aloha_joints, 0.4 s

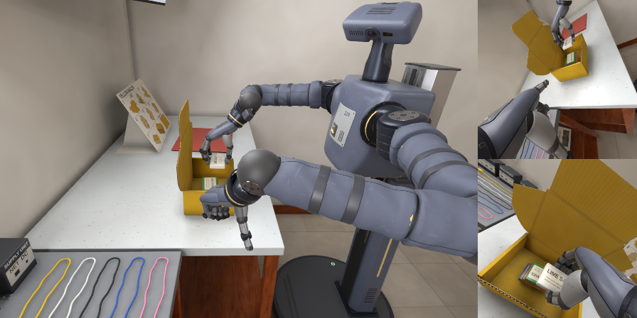R joints 82 27 -80 114 49 -88 84, 512 -10 928, -1 11 -99, 100 4 0, 45, tips 16 16 124, 21 76 125, 4 76 125, -12 76 122, -27 72 109. L joints 76 81 -72 105 112 -62 -38, 480 337 936, 2 -3 -100, -54 84 -4, 96, tips 17 31 114, 27 -146 94, 5 -40 64, -9 -38 59, -21 -38 54. Torso joints 617. Base. Camera 488 813 1326, -5 -90 -43, -100 4 4
[1.321, 1.407, -1.260, 1.837, 1.949, -1.081, -0.661, 1.00, 0.017, 0.031, 0.114, 0.027, -0.146, 0.094, 0.005, -0.040, 0.064, -0.009, -0.038, 0.059, -0.021, -0.038, 0.054, 1.423, 0.467, -1.401, 1.994, 0.862, -1.542, 1.473, 0.47, 0.016, 0.016, 0.124, 0.021, 0.076, 0.125, 0.004, 0.076, 0.125, -0.012, 0.076, 0.122, -0.027, 0.072, 0.109, 0.617, 0.000, 0.000, 0.000]

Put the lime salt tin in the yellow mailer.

[1.320, 1.407, -1.260, 1.835, 1.951, -1.080, -0.664, 1.00, 0.017, 0.031, 0.114, 0.027, -0.147, 0.093, 0.005, -0.040, 0.064, -0.009, -0.038, 0.059, -0.021, -0.037, 0.055, 1.435, 0.429, -1.413, 1.959, 0.873, -1.501, 1.443, 0.31, 0.017, 0.038, 0.120, 0.021, 0.065, 0.124, 0.005, 0.069, 0.123, -0.013, 0.075, 0.121, -0.027, 0.072, 0.109, 0.617, 0.000, 0.000, 0.000]
